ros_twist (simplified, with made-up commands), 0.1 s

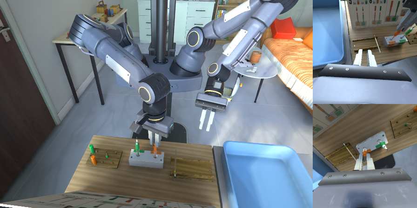R 556 35 902, 0 1 -100, -40 -92 -1, 10. L 470 212 907, 74 -21 -64, -27 -96 0, 15. Base. Camera 968 84 1401, -78 -8 -62, -11 99 0

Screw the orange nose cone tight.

right_twist: {linear: {x: 0.000, y: 0.000, z: 0.000}, angular: {x: -0.01, y: 0.00, z: -2.06}}
right_gripper: {position: 0.007}
left_twist: {linear: {x: 0.000, y: 0.000, z: 0.000}, angular: {x: 0.00, y: 0.00, z: 0.00}}
left_gripper: {position: 0.015}
cmd_vel: {linear: {x: 0.000, y: 0.000}, angular: {z: 0.00}}
